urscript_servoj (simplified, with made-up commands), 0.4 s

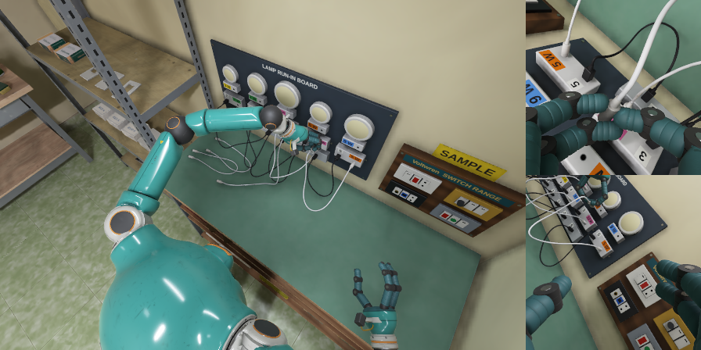R joints 50 130 -87 131 68 66 44, 381 -367 259, 80 60 7, 27 -46 85, 79, tips 0 -48 146, 12 47 147, -12 48 147. L joints 115 47 -74 79 90 -59 0, 655 -13 266, 45 -43 -79, -35 73 -59, 0, tips 0 9 129, 12 -12 131, -12 1 128. Torso joints 434. Base. Camera 93 -286 1024, 40 39 -83, 61 -79 -7
right: servoj([0.8701, 2.2731, -1.5144, 2.2895, 1.1852, 1.1452, 0.7689])
right: rq_move(95)
right: set_thumb([0.000, -0.048, 0.146])
right: set_index([0.012, 0.047, 0.147])
right: set_middle([-0.012, 0.048, 0.147])
left: servoj([2.0000, 0.8125, -1.2905, 1.3768, 1.5786, -1.0312, 0.0046])
left: rq_move(255)
left: set_thumb([0.000, 0.009, 0.129])
left: set_index([0.012, -0.012, 0.131])
left: set_middle([-0.012, 0.001, 0.128])
set_torso([0.434])
set_base([0.000, 0.000, 0.0000])

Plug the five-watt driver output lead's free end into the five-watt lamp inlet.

right: rq_move(94)
right: set_index([0.012, 0.048, 0.147])
right: set_middle([-0.012, 0.047, 0.146])
left: servoj([2.0061, 0.7755, -1.2644, 1.2303, 1.6034, -1.0470, -0.1143])
left: set_thumb([0.000, 0.001, 0.123])
left: set_index([0.012, -0.001, 0.125])
left: set_middle([-0.012, 0.003, 0.126])
set_base([0.000, 0.000, 0.0001])
